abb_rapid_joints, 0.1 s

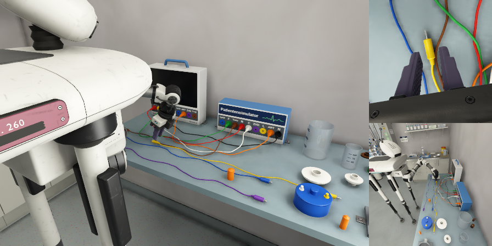R joints -68 111 90 124 -93 -98 -144, 635 125 44, 1 42 -91, 100 -1 0, 24. Torso joints 550. Base. Camera -103 -472 535, 77 47 -42, 51 -86 -2
MoveAbsJ [-68.2,110.9,90.0,124.1,-92.8,-98.4,-143.8], vmax, fine, tool0;
g_MoveTo 23.7;
Set_torso [549.6];
Set_base [0.0,0.0,0.0];

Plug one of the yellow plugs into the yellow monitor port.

MoveAbsJ [-68.0,110.8,90.2,124.1,-92.8,-98.5,-144.6], vmax, fine, tool0;
Set_base [0.1,0.0,0.0];
